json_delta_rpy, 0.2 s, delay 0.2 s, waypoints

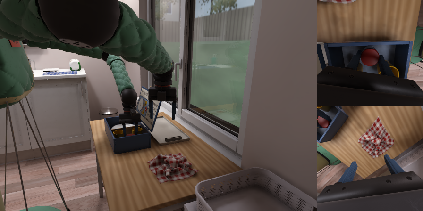R 709 -250 248, 1 1 -100, 91 -41 0, 80. L 608 -20 71, -3 -21 -98, -99 17 0, 50. Base. Camera 447 -1022 531, 29 92 -28, 95 -30 0

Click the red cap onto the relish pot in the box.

{"right": {"position": {"x": -2.7, "y": -14.9, "z": -30.8}, "rotation": {"roll": 0.1, "pitch": 0.1, "yaw": 5.0}, "grip": 0.38}, "left": {"position": {"x": -0.2, "y": -0.1, "z": 7.6}, "grip": 0.54}, "base": {"forward": -0.1, "left": 0.1, "turn_left": 0.1}}
